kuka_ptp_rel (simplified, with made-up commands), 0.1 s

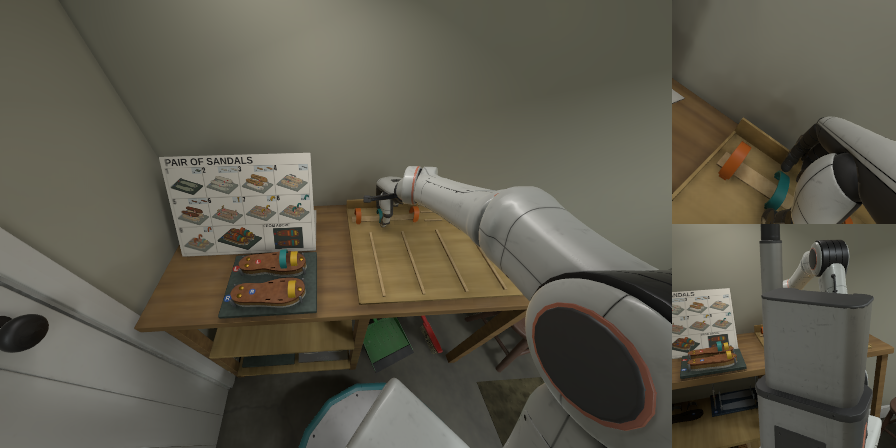R joints -43 16 102 0 21 -12, 534 489 839, 8 9 -99, 69 71 12, 39, tips 22 25 176, 22 108 178, 9 62 105, -14 57 93, -30 55 85. Torso joints 318. Base. Head 43 46. Camera 0 213 1386, 51 47 -72, 68 -73 0

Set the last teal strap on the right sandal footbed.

GRIP(26.4)
SET_thumb({thumb_x 0.0, thumb_y 4.3, thumb_z 0.0})
SET_index({index_x 0.0, index_y -4.6, index_z 0.0})
